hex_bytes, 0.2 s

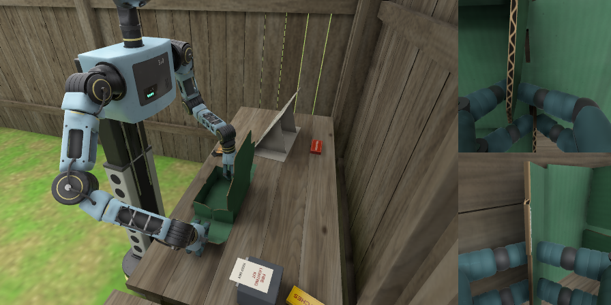R -104 778 606, 19 81 55, 27 -58 77, 0, tips 19 -6 107, 19 7 108, -19 7 108, -19 -6 107. L 18 770 957, 16 98 -7, 36 0 93, 0, tips 18 -9 120, 19 -23 130, -19 -7 125, -19 7 125. Base. Camera 808, 0 56 83, 100 1 0

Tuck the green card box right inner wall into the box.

8049127819D5807800FFF8008008008008008008008008008008008007FD7FA801800800800FFF800800800800800800800800800800800800800800800
